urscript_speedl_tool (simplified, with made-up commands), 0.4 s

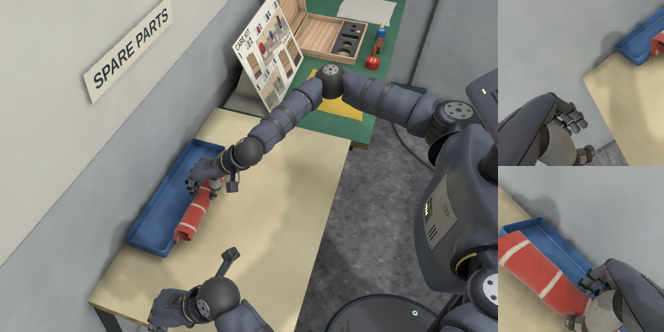R -128 948 785, -13 99 5, -98 -13 17, 31, tips 16 21 125, 21 67 126, 4 65 126, -13 62 121, -28 60 109. L -142 882 391, 0 100 0, 94 0 -35, 26, tips 15 -26 124, 21 -67 126, 4 -67 125, -12 -68 122, -28 -70 109. Base. Camera 1015, 0 73 69, 100 0 0

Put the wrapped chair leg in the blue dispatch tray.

right: speedl(in_tool([-0.020, 0.113, 0.055, 0.00, -0.01, 0.05]), a=5)
right: rq_move(214)
right: set_thumb([0.000, 0.000, 0.000])
right: set_index([0.000, 0.000, 0.000])
right: set_middle([0.000, 0.000, 0.000])
right: set_ring([0.000, 0.000, 0.000])
right: set_little([0.000, 0.000, 0.000])
left: speedl(in_tool([0.000, 0.000, 0.000, 0.00, 0.00, 0.00]), a=5)
left: rq_move(185)
left: set_thumb([0.000, 0.000, 0.000])
left: set_index([0.000, 0.000, 0.000])
left: set_middle([0.000, 0.000, 0.000])
left: set_ring([0.000, 0.000, 0.000])
left: set_little([0.000, 0.000, 0.000])
set_base([0.000, 0.000, 0.000])
